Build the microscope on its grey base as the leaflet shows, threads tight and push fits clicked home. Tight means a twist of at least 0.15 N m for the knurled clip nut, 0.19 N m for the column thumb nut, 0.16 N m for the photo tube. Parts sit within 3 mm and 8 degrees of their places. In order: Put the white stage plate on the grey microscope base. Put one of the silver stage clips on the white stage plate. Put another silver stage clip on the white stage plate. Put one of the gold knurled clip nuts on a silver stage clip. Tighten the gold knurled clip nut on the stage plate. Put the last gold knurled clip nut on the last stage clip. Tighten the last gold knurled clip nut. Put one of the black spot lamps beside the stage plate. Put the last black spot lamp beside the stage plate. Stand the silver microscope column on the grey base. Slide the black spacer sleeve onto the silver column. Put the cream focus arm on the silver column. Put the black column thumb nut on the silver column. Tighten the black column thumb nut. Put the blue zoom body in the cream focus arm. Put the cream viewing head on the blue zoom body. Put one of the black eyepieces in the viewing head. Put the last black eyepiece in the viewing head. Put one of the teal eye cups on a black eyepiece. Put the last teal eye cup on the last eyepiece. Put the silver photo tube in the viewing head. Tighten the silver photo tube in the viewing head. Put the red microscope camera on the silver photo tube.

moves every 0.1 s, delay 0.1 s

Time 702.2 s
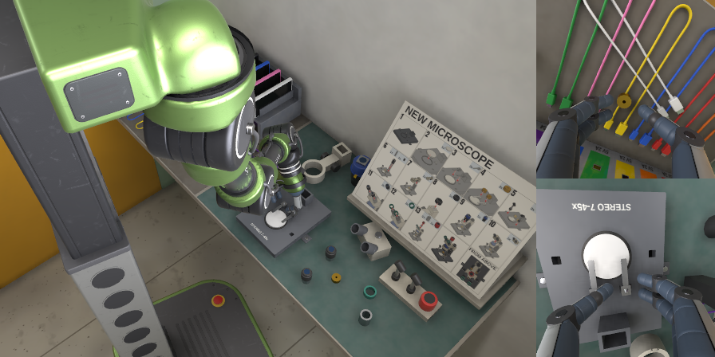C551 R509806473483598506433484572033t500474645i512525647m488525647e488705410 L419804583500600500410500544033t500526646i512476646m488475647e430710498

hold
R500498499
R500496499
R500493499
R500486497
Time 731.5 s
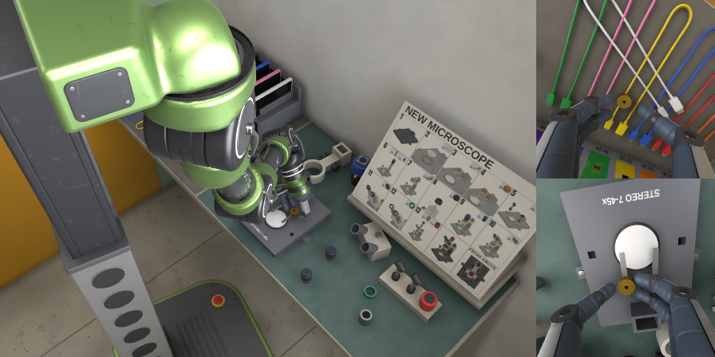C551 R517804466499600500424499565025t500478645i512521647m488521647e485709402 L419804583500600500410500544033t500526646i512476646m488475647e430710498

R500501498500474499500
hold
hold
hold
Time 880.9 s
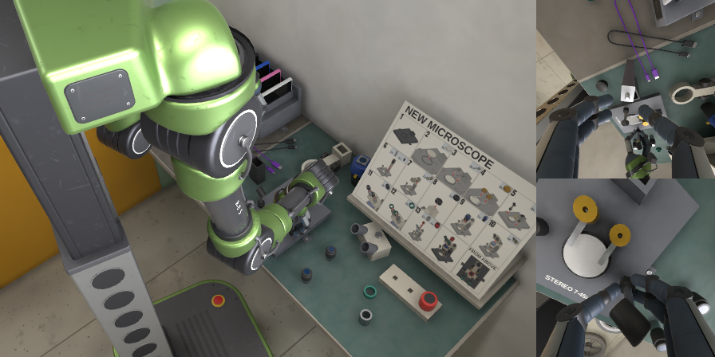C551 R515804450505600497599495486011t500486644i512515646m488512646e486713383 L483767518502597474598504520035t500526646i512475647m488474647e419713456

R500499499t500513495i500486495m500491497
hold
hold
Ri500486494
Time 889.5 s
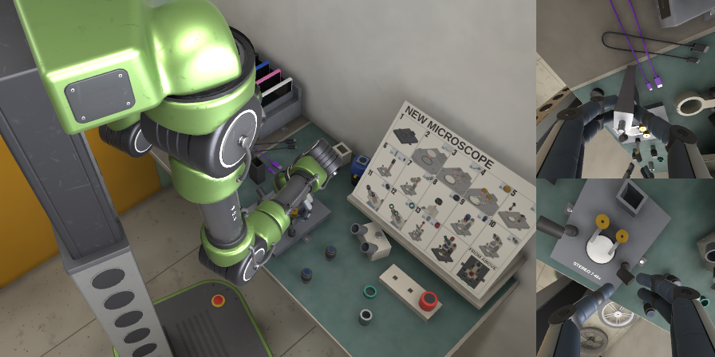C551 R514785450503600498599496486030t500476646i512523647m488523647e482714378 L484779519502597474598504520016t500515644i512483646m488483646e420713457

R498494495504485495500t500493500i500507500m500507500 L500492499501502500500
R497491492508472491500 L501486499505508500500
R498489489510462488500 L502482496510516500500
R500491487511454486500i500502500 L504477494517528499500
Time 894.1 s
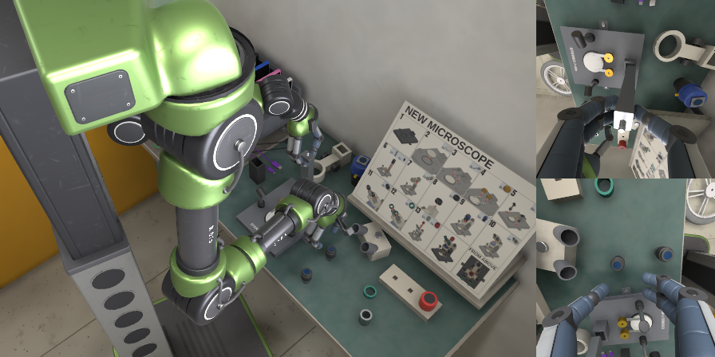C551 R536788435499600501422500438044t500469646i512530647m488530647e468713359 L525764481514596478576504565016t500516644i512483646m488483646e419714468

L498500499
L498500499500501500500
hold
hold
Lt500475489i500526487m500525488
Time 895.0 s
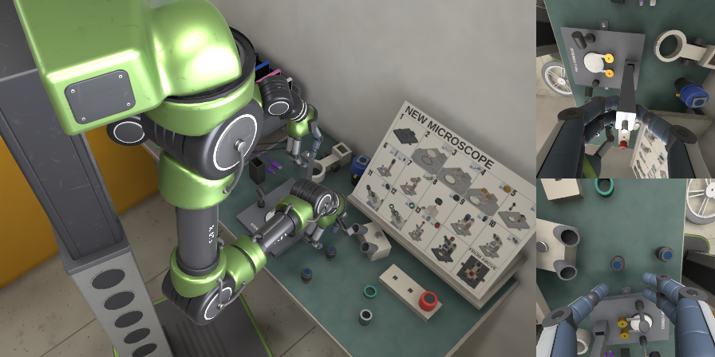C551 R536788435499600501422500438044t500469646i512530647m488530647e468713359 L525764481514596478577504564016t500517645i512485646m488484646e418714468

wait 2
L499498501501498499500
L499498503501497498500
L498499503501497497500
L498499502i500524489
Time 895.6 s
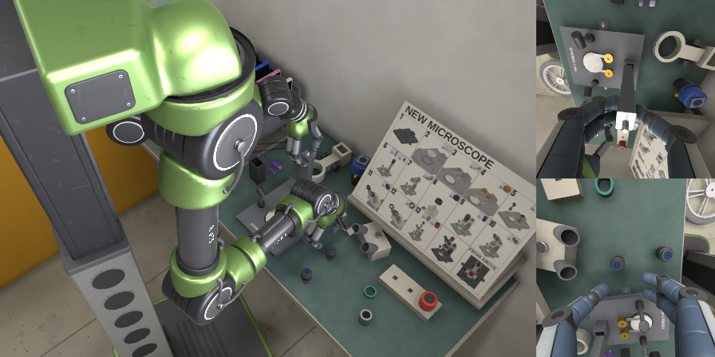C551 R536788435499600501422500438044t500469646i512530647m488530647e468713359 L525764482516596479575502566016t500517645i512485646m488484646e417714468

hold
hold
hold
hold
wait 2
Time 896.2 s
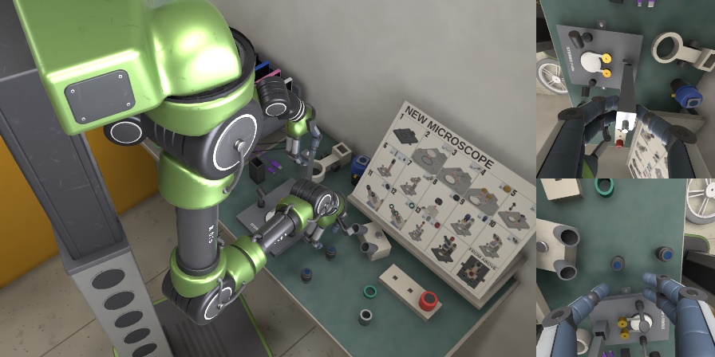C551 R536788435499600501422500438044t500469646i512530647m488530647e468713359 L524764482517596479575501567016t500517645i512485646m488484646e417714468

L499500499
L499502499
L499504499500500499500
L499504500
L499504500
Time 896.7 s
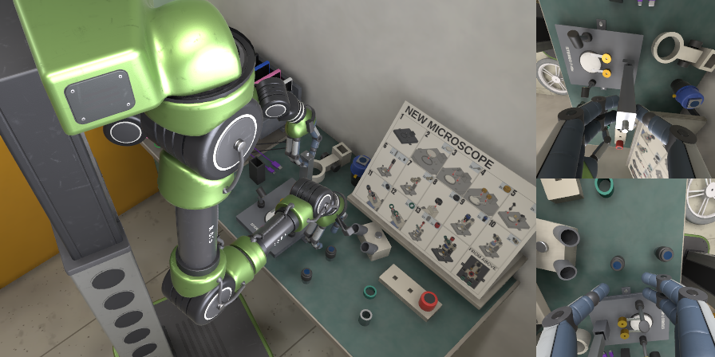C551 R536788435499600501422500438044t500469646i512530647m488530647e468713359 L524766482517596479575501567016t500517645i512485646m488484646e416714468

L499505500
L499505499
L499506499
L499506499
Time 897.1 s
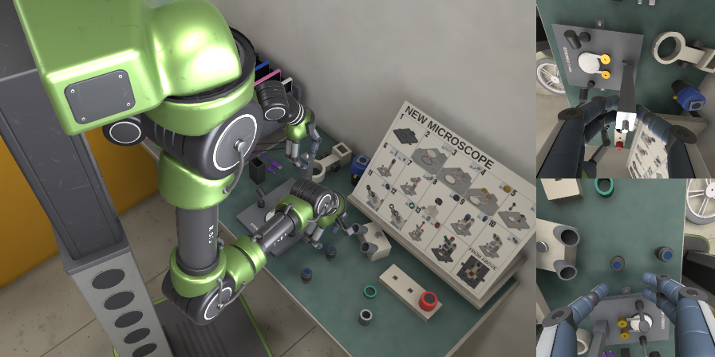C551 R536788435499600501422500438044t500469646i512530647m488530647e468713359 L524768482518596479575501567016t500517645i512485646m488484646e416713468

L499506500
L499506500
L499506500
L499506500
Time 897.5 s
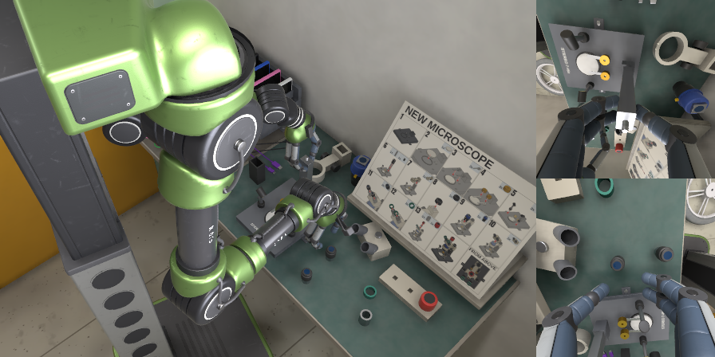C551 R536788435499600501422500438044t500469646i512530647m488530647e468713359 L524770482518596479575501567016t500517645i512485646m488484646e416713468

L499505500
L499505500
L499505499
L499505499
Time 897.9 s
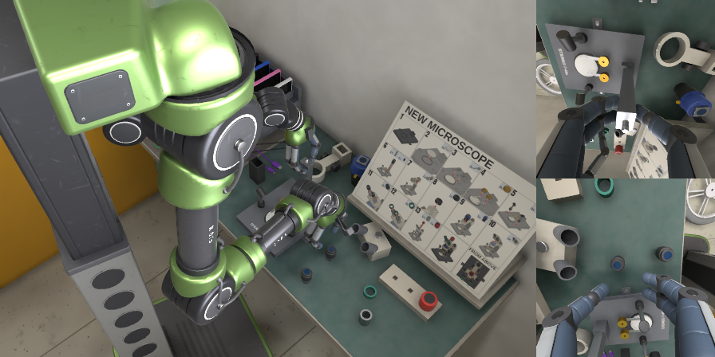C551 R536788435499600501422500438044t500469646i512530647m488530647e468713359 L524773482518596479575501567016t500517645i512485646m488484646e416713468

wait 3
L499501500t500468482i500527486m500526486
L499502500t500465479i500529484m500529484
L499504500i500530484
L499507500t500465479
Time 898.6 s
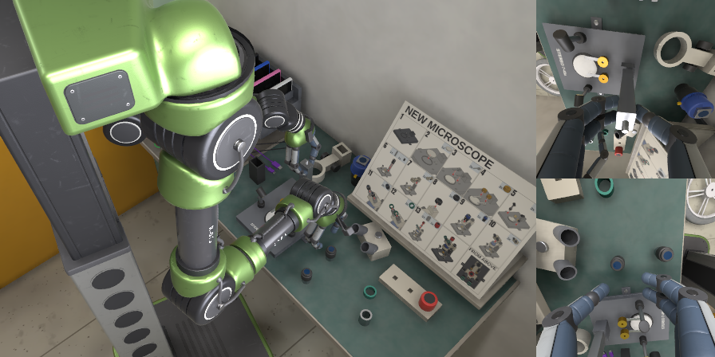C551 R536788435499600501422500438044t500469646i512530647m488530647e468713359 L524774482518596479575501567015t500517645i512485646m488484645e416713468

L499510500
L498513499
L498514499
R500500501 L497516500t500464477i500529486m500528487
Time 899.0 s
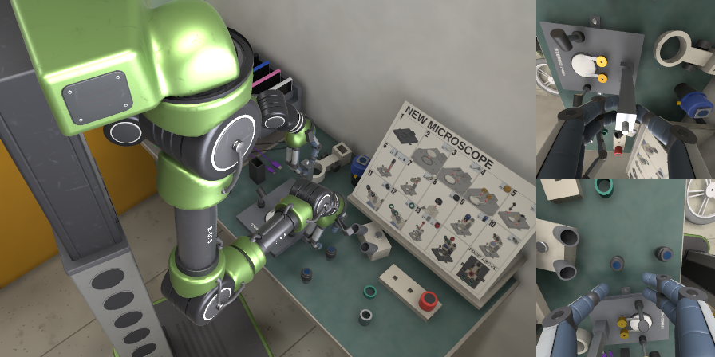C551 R535788435499600501422500438044t500469646i512530647m488530647e468713359 L525775482519596479575500567015t500516644i512485645m488484645e417713468

hold
hold
hold
L499507499500500501500t500481491i500516495m500515495
L500500498500500500500t500500501i500501500m500501500
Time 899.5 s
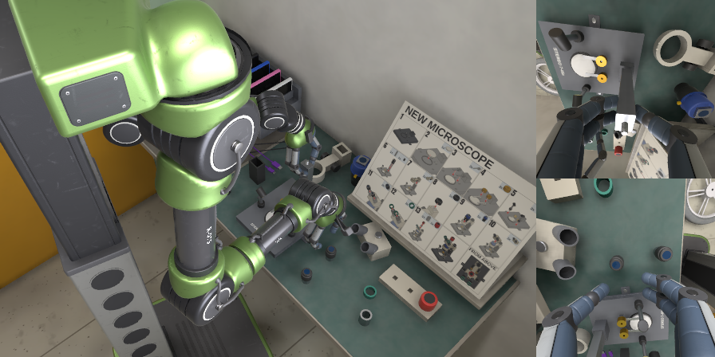C551 R535788435499600501422500438044t500469646i512530647m488530647e468713359 L525775482519596479575500566015t500516644i512484645m488484645e417714468

L500499498t500501500i500499500m500499500
L501498498t500502500i500498500m500498500
L500494498t500503500i500497500m500497500
L500489499t500508500i500492500m500492500
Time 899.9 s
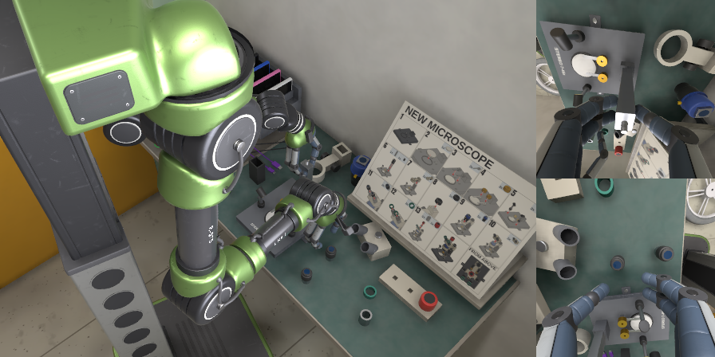C551 R535788435499600501422500438044t500469646i512530647m488530647e468713359 L525775481519596479575500566021t500519644i512481646m488481645e416714468

L499481499t500518501i500482501m500482501
L499476500t500518501i500482501m500483501
L498471501498496500500
L498469502494489500500t500506500
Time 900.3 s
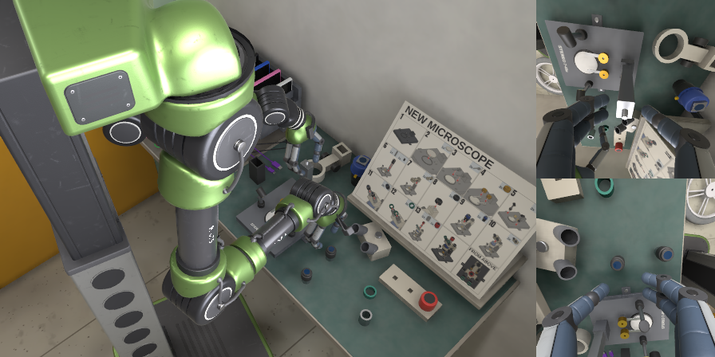C551 R535788435499600501422500438044t500469646i512530647m488530647e468713359 L525769481519596479575500567050t500534645i512467647m488466646e416714468

L496473506487476499500i500498500
L494479511481464499500
L493486515477455499500t500501500
L493490518476451499500
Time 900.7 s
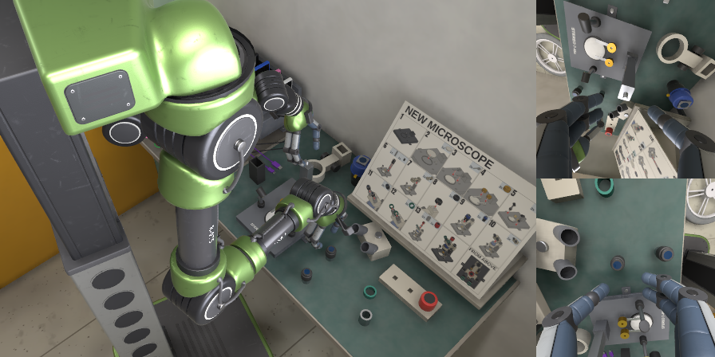C551 R536788435499600501422500438044t500469646i512530647m488530647e468713359 L524759484528591470552512585061t500539645i512461647m488462646e415713467

L493494520476450499500
L493496522477450499500
L493498522477450500500
L493499522477450500500
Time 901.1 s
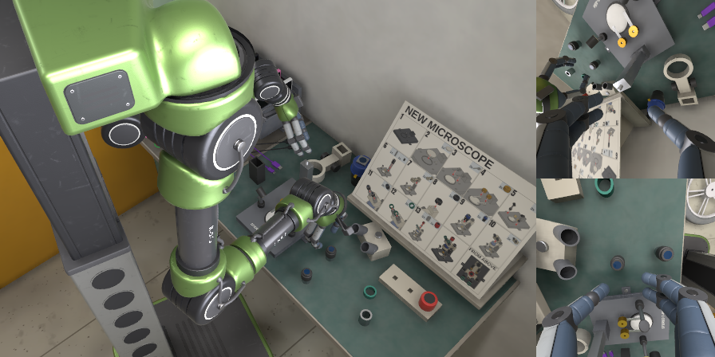C551 R535788435499600501422500438044t500469646i512530647m488530647e468713359 L523757489546583467505535594061t500540645i512461647m488462646e415713465

L493500522477450500500
L493500522478450500500
L493501522478449501500
R498499500 L494500521478449501500
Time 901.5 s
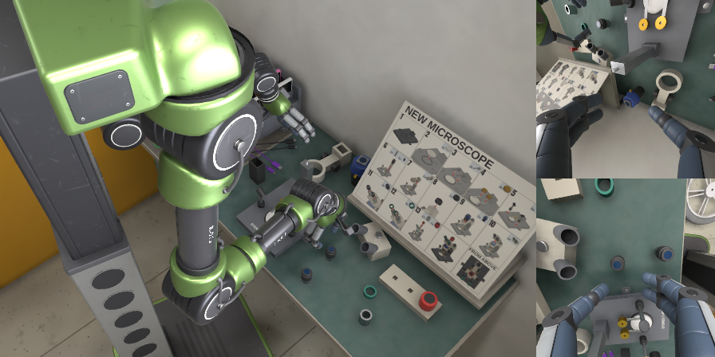C551 R535788435499600501422500438044t500469646i512530647m488530647e468713359 L521757497563575478455558568061t500540645i512461647m488462646e415713464

R493496505501499500500 L495500521478449502500
R485492512502498500500 L495500521479449502500
R473486524504497501500 L496500521479449503500
R463482534507496501500 L496500521479449503500
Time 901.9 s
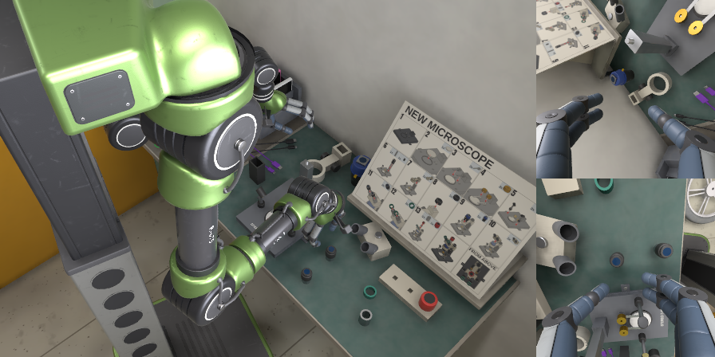C551 R534787437499600502422500437044t500469646i512530647m488530647e468713359 L519757505569573499428568514061t500540645i512461647m488462646e417713464

R454480543508495502500 L496500522479449504500
R450481549508495501500 L496499522479449504500
R449484553508495501500 L496499522478449504500
R450487556508496501500 L497499523478450505500
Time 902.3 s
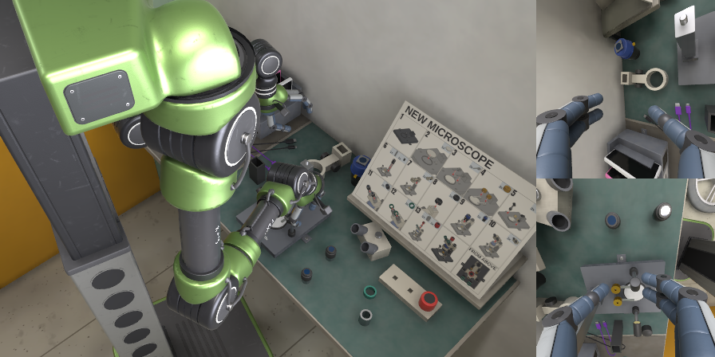C551 R520781450498600509426504433044t500469646i512530647m488530647e471713357 L518757513560578520436561454061t500540645i512461647m488462646e423714467

R453492559507498502500 L497499523478450505500
R457496562505499504500 L497498524478450506500
R463502565504501505500 L496497524478450507500
R469508567502502507500 L496496525477450509500
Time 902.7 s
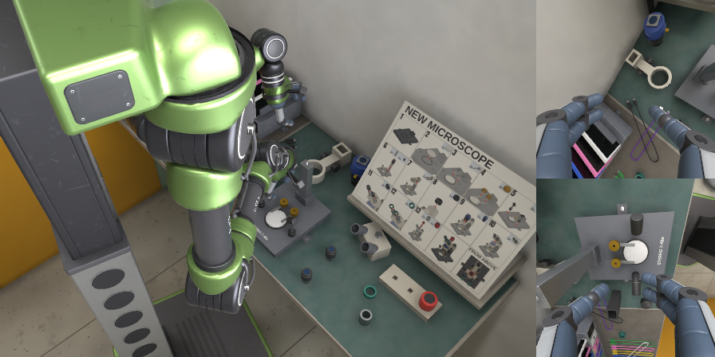C551 R504778470496598517428509431044t500469646i512530647m488530647e477714365 L517757521540587529474541412061t500540645i512461647m488462646e430714471

R474515567501503508500 L496495525476451510500
R478519563500503509500 L496495525476453510500
R483521551500503508500 L497495522478459509500
R487519537500503506500 L497495518482466507500
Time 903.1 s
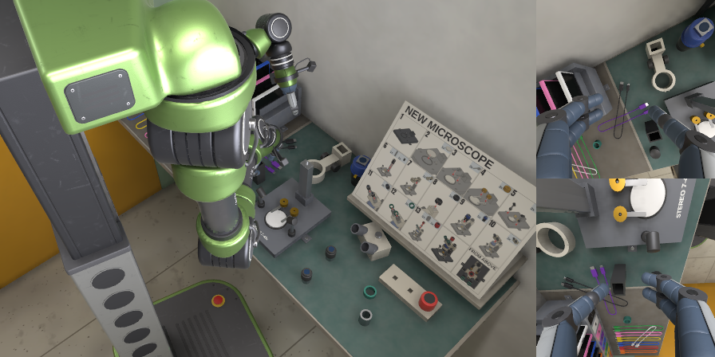C551 R493783496487597518425502434044t500469646i512530647m488530647e480712392 L515756531512598516532511406061t500540645i512461647m488462646e441712482

R492515522500503504500 L497496512487476505500
R496510510500502503500 L498497507492484504500
R498505503
hold
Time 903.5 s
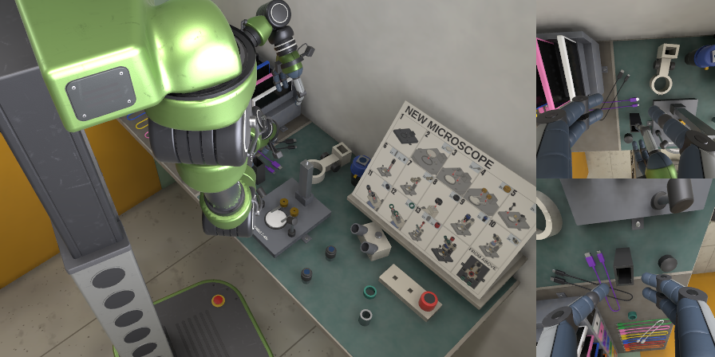C551 R490788504482597518423498436044t500469646i512530647m488530647e480710399 L514756535504600503556500417061t500540645i512461647m488462646e443711486

L500499499500499500500
hold
L499499499
L499499499
hold
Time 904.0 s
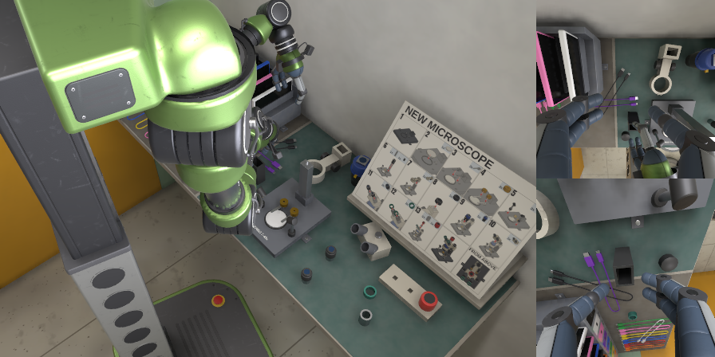C551 R490789504482597518423497436044t500469646i512530647m488530647e480710400 L514756536503600502558500419061t500540645i512461647m488462646e444711486

hold
R500500498 L500499498
hold
hold
R500499498
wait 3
R500506499
R501514498500501500500
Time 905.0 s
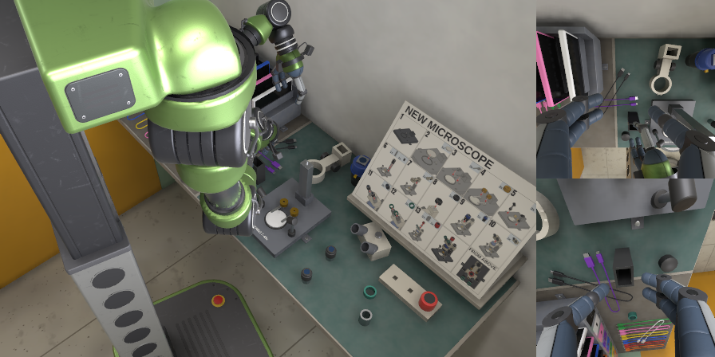C551 R490789504482597518423497436044t500469646i512530647m488530647e480710400 L514755536503600502558500419061t500540645i512461647m488462646e444711486

R502521498
R501522498
R500518499
R500512499
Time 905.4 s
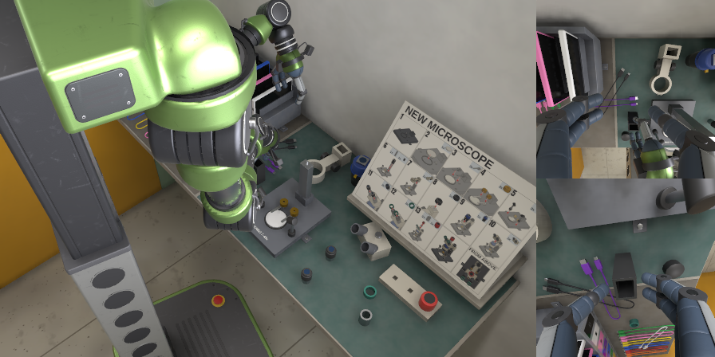C551 R491796503482597518422497437044t500469646i512530647m488530647e480709402 L514756536503600502558500419061t500540645i512461647m488462646e444711486

hold
hold
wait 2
Rt500509500i500492500m500491500
Rt500503499i500498500m500497499
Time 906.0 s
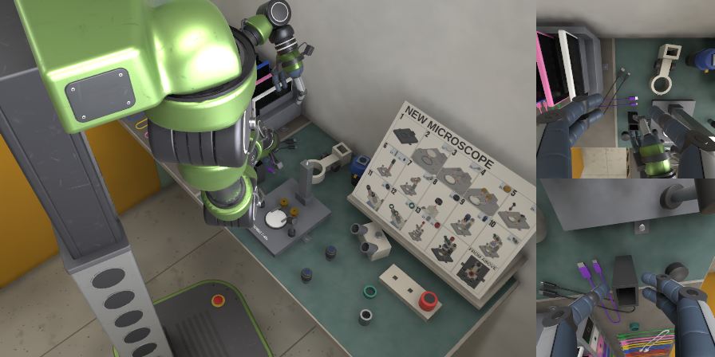C551 R491798504482597518422497437044t500469646i512530647m488530647e480708403 L514755536503600502558500419061t500540645i512461647m488462646e444711486

Rt500510497i500493498m500492498
Rt500506500i500495500m500494500
Rt500503501m500496501
Rt500499500i500501500m500500501
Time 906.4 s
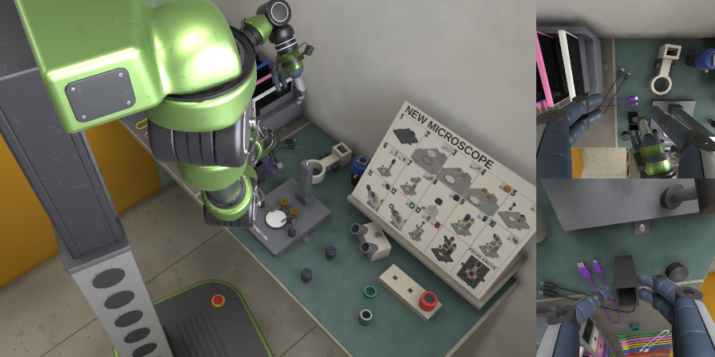C551 R491798503482597518422497437028t500477644i512523646m488523646e480708403 L514756536503600502558500419061t500540645i512461647m488462646e444711486

Rt500508497i500495498m500494498
Rt500516493i500489496m500488495
Rt500520492i500485495m500485494
Rt500518493
